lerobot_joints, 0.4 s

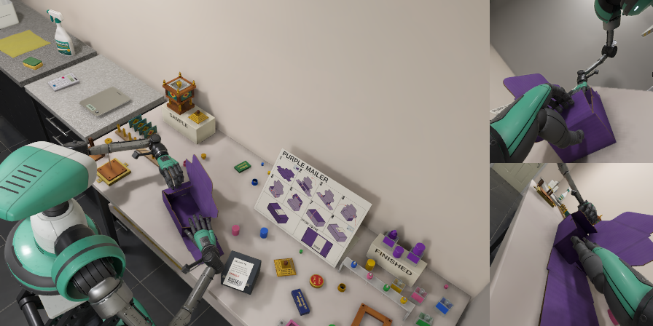R joints 17 44 -28 101 99 -47 -75, 464 -109 845, 28 39 -88, 18 88 45, 30, tips 55 104 75, 27 146 95, 5 153 102, -17 144 98, -40 123 85. L joints 54 45 -56 66 144 -82 -96, 489 148 933, -10 -67 -73, 9 73 -68, 52, tips 15 -15 125, 21 -82 125, 4 -82 125, -12 -80 122, -27 -81 109. Torso joints 280. Base. Camera -49 -924 2267, 47 53 -71, 79 -62 5
{"right_j1.pos": 17.4, "right_j2.pos": 44.5, "right_j3.pos": -28.5, "right_j4.pos": 101.0, "right_j5.pos": 98.7, "right_j6.pos": -46.8, "right_j7.pos": -74.5, "right_grip.pos": 32, "right_thumb_x.pos": 54.8, "right_thumb_y.pos": 104.1, "right_thumb_z.pos": 74.8, "right_index_x.pos": 26.7, "right_index_y.pos": 145.6, "right_index_z.pos": 94.6, "right_middle_x.pos": 4.8, "right_middle_y.pos": 153.2, "right_middle_z.pos": 101.7, "right_ring_x.pos": -17.4, "right_ring_y.pos": 144.0, "right_ring_z.pos": 98.0, "right_little_x.pos": -39.6, "right_little_y.pos": 122.5, "right_little_z.pos": 85.5, "left_j1.pos": 54.0, "left_j2.pos": 44.8, "left_j3.pos": -55.6, "left_j4.pos": 66.2, "left_j5.pos": 144.2, "left_j6.pos": -81.8, "left_j7.pos": -96.4, "left_grip.pos": 55, "left_thumb_x.pos": 14.8, "left_thumb_y.pos": -14.5, "left_thumb_z.pos": 124.7, "left_index_x.pos": 21.2, "left_index_y.pos": -81.9, "left_index_z.pos": 125.1, "left_middle_x.pos": 3.9, "left_middle_y.pos": -81.8, "left_middle_z.pos": 124.9, "left_ring_x.pos": -12.4, "left_ring_y.pos": -79.5, "left_ring_z.pos": 121.6, "left_little_x.pos": -27.4, "left_little_y.pos": -81.5, "left_little_z.pos": 109.1, "t1.pos": 280.0, "forward.pos": 0.0, "left.pos": 0.0, "turn_left.pos": 0.0}

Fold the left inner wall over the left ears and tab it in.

{"right_j1.pos": 19.3, "right_j2.pos": 44.5, "right_j3.pos": -30.8, "right_j4.pos": 100.0, "right_j5.pos": 96.0, "right_j6.pos": -48.1, "right_j7.pos": -71.4, "right_grip.pos": 27, "right_thumb_x.pos": 50.4, "right_thumb_y.pos": 105.9, "right_thumb_z.pos": 74.6, "right_index_x.pos": 30.7, "right_index_y.pos": 138.6, "right_index_z.pos": 101.6, "right_middle_x.pos": 4.8, "right_middle_y.pos": 153.2, "right_middle_z.pos": 101.6, "right_ring_x.pos": -19.4, "right_ring_y.pos": 132.0, "right_ring_z.pos": 110.0, "right_little_x.pos": -39.7, "right_little_y.pos": 125.1, "right_little_z.pos": 82.2, "left_j1.pos": 56.6, "left_j2.pos": 44.1, "left_j3.pos": -57.9, "left_j4.pos": 68.1, "left_j5.pos": 139.3, "left_j6.pos": -80.5, "left_j7.pos": -93.3, "left_grip.pos": 48, "left_thumb_x.pos": 14.9, "left_thumb_y.pos": -14.4, "left_thumb_z.pos": 124.5, "left_index_x.pos": 21.1, "left_index_y.pos": -78.9, "left_index_z.pos": 125.1, "left_middle_x.pos": 3.9, "left_middle_y.pos": -79.3, "left_middle_z.pos": 124.9, "left_ring_x.pos": -12.4, "left_ring_y.pos": -78.9, "left_ring_z.pos": 121.6, "left_little_x.pos": -27.8, "left_little_y.pos": -80.8, "left_little_z.pos": 109.0, "t1.pos": 279.4, "forward.pos": 0.1, "left.pos": 0.0, "turn_left.pos": 0.0}
